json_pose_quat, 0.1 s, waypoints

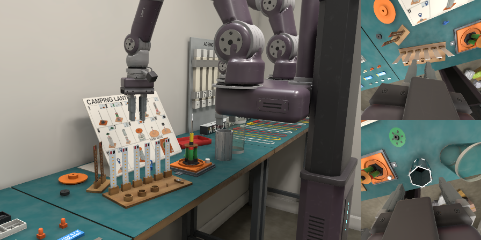R 301 -239 164, -1 0 -100, -7 -100 0, 90. L 394 202 227, 1 0 -100, -50 -87 0, 23. Base. Camera -304 978 407, 56 -81 -18, -82 -57 2
{"right": {"position": [0.301, -0.239, 0.164], "rotation": [0.001, 0.999, -0.036, -0.006], "gripper": 0.090}, "left": {"position": [0.394, 0.202, 0.227], "rotation": [0.002, -0.966, 0.259, -0.003], "gripper": 0.023}, "base": [0.000, 0.000, 0.000]}

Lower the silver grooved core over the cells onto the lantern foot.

{"right": {"position": [0.306, -0.239, 0.135], "rotation": [0.000, 0.999, -0.034, -0.005]}, "left": {"rotation": [0.001, -0.967, 0.255, -0.004]}, "base": [0.000, 0.000, -0.001]}
